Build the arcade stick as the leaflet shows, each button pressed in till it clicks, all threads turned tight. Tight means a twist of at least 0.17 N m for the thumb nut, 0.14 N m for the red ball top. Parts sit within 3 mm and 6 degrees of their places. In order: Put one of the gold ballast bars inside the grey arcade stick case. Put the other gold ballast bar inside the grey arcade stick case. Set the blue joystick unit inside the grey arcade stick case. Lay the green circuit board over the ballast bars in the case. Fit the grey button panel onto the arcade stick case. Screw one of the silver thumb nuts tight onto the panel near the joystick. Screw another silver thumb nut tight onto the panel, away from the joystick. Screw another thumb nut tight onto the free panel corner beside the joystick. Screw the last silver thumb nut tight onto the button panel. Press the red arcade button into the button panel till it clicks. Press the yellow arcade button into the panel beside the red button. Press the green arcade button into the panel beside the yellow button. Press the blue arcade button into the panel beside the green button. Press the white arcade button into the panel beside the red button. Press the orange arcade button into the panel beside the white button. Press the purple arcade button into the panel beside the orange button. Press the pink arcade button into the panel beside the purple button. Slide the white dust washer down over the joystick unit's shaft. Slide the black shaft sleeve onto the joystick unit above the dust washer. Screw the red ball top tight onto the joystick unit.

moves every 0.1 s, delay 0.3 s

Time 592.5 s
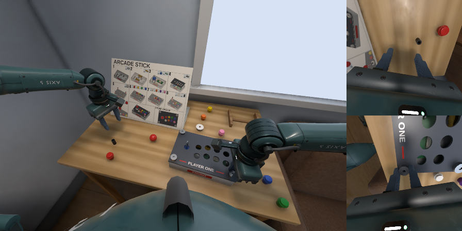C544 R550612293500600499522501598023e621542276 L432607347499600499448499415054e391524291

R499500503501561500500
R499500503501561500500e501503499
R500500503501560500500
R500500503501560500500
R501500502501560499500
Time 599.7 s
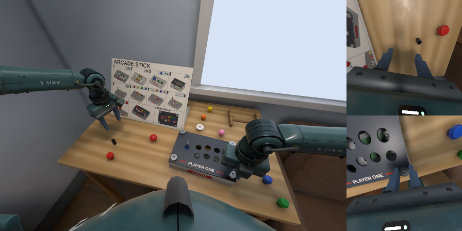C544 R549613293500600500590500456022e622547274 L432607347499600499448499415054e391524291

R500500500500520500500
R500500500500519500500e499498501
R500500500500518500500
R500500500500512500500
hold
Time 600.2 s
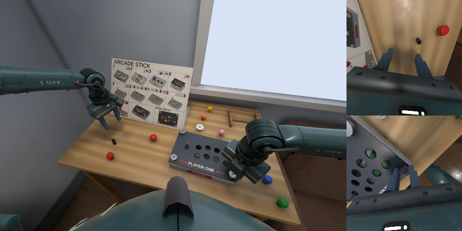C544 R549613293500600500557500418022e622549274 L432607347499600499448499415054e391524291

hold
R500500500500476500512
R500500500500453500500
R500500500500441500500
R499500500500441500500e499494503
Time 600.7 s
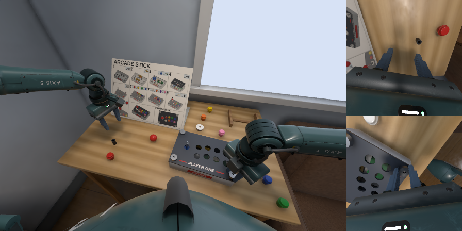C544 R549613293500600500547500412022e622548274 L432608347499600499448499415054e391525291

R499500500500440500500
R499500501500439500500
R500500500500441500500e499493502
R500500500500440500500
R500500500500441500500
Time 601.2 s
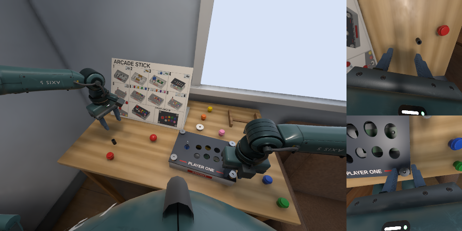C544 R549613293500600500599500485034e622546274 L432607347499600499448499415054e391524291

R500500500500440500500
R499500500500441500500
R499500500500440500500e499493503
R500500500500441500500
R500499500500441500500
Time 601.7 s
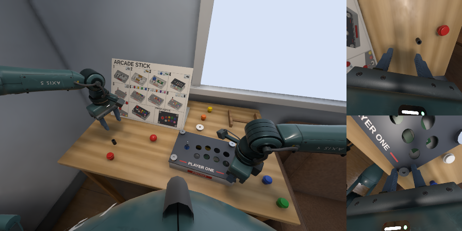C544 R549613293500600500553500585034e622544275 L432608347499600499448499415054e391525291

R500500499500441500500
R499500499500439500500e499495502
R500500500500440500500
R500500500500441500500
R500500500500440500500e499493502
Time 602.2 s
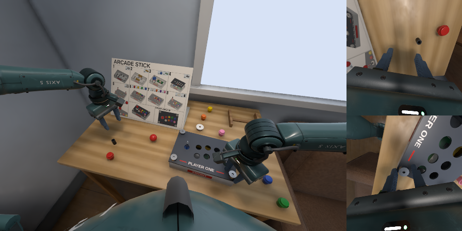C544 R549612293500600500461500592034e621542276 L432607347499600499448499415054e391524291

R500500500500440500500
R500500500500441500500
R500500499500440500500
R500500500500441500500e498493502 Le500501500
R500500500500448500484
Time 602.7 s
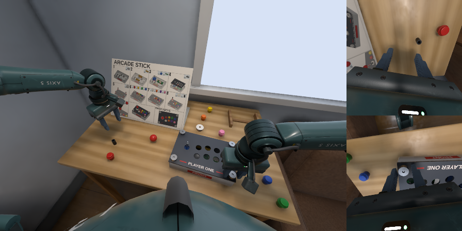C544 R549613293500600500401500511034e621539277 L432608347499600499448499415054e391525291

R501500500500488499500
R500500500500531500500
R499500499500555500500
R499500499500560500500e500504500
R499500499500560500493
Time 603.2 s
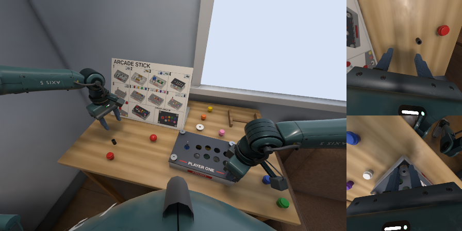C544 R549613293500600500424500435024e620537277 L432608347499600499448499415054e391524291

R499500499500560501504
R499500499500560501500
R498500500500560501500e501503499
R499500501500560501500
R499500501500561501500
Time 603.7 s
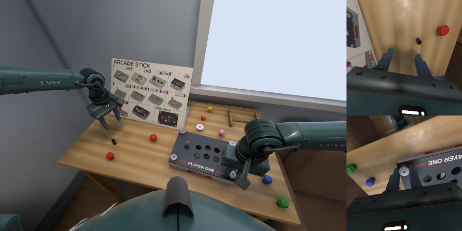C544 R549613293500600500405500531023e621539277 L432607347499600499448499415054e391524291

R499500501500560500500
R499500501500558500500
R499500501500544500500e500503500
R499500501500530500500
R499500501500522500500
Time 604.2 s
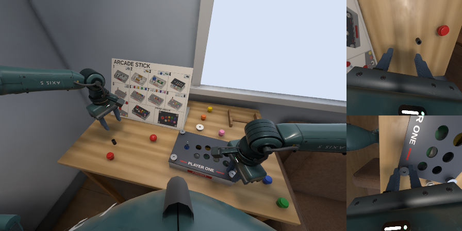C544 R549613293500600500490500600023e621542276 L432608347499600499448499415054e391525291

R499500501500521500500
R499500501501520500500
R499500501501523500500
R499500501500535500500e501500500
R500500501500550500500
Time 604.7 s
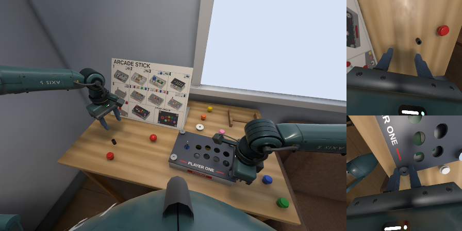C544 R549613293500600499540501592023e621543276 L432607347499600499448499415054e391524291

R500500501501558500500
R500500501501560500500
R500500501501560500500e501505498
R500500501500559500500
R500500501500560500500
